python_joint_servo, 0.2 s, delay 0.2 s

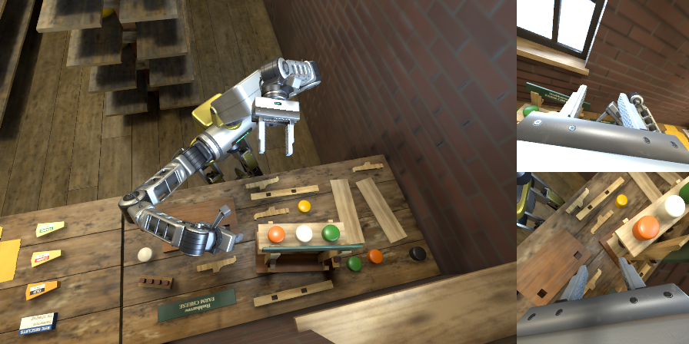R joints 151 61 -121 81 -41 103 -86, 394 -320 306, 7 45 -89, 91 34 24, 56. L joints 147 5 -73 64 -84 61 -132, 380 -138 602, 68 -70 -22, -67 -72 19, 57. Torso joints 284. Base. Camera 555 -404 1119, -28 33 -90, 71 70 4
right.servo_j([2.638, 1.067, -2.118, 1.420, -0.723, 1.806, -1.506])
right.gripper.move(0.056)
left.servo_j([2.557, 0.094, -1.268, 1.123, -1.471, 1.067, -2.297])
left.gripper.move(0.057)
torso.move(0.284)
base.move(0.000, 0.000, 0.000)

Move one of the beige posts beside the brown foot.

right.servo_j([2.473, 1.200, -2.175, 1.412, -0.817, 1.529, -1.378])
left.servo_j([2.558, 0.093, -1.268, 1.122, -1.471, 1.067, -2.297])
